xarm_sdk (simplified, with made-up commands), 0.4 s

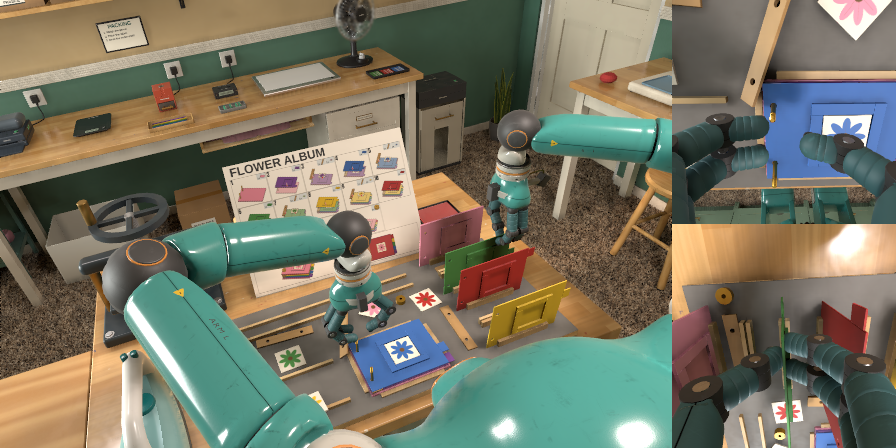R 473 -276 1010, 1 1 -100, -100 1 -1, 0, tips 0 -7 144, 12 6 146, -12 6 146. L 402 73 960, 2 -3 -100, -6 -100 3, 20, tips 0 19 129, 12 -18 131, -12 -18 131. Base. Camera -157 262 1638, 78 -23 -59, -35 -93 -10
right.set_servo_cartesian([472.8, -276.1, 1009.7, -179.2, 0.4, -90.8])
right.set_gripper_position(0)
right.move_thumb(0.0, -6.9, 144.5)
right.move_index(11.5, 6.3, 145.7)
right.move_middle(-11.5, 6.3, 145.8)
left.set_servo_cartesian([402.3, 73.3, 959.9, 178.5, -1.3, -3.6])
left.set_gripper_position(137)
left.move_thumb(0.0, 19.5, 129.5)
left.move_index(11.5, -18.0, 130.9)
left.move_middle(-11.5, -17.9, 130.8)
base.move(0.0, 0.0, 0.0)

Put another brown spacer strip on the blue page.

right.set_servo_cartesian([472.9, -276.1, 1009.5, -179.2, 0.4, -90.8])
right.move_thumb(0.0, 14.2, 132.1)
right.move_index(11.5, -9.9, 138.1)
right.move_middle(-11.5, -11.6, 136.0)
left.set_servo_cartesian([447.9, 88.5, 946.4, 180.3, -0.6, -17.1])
left.set_gripper_position(213)
left.move_thumb(0.0, 24.6, 129.3)
left.move_index(11.5, -23.8, 130.9)
left.move_middle(-11.5, -23.7, 130.8)
base.move(-0.1, 0.2, 0.0)
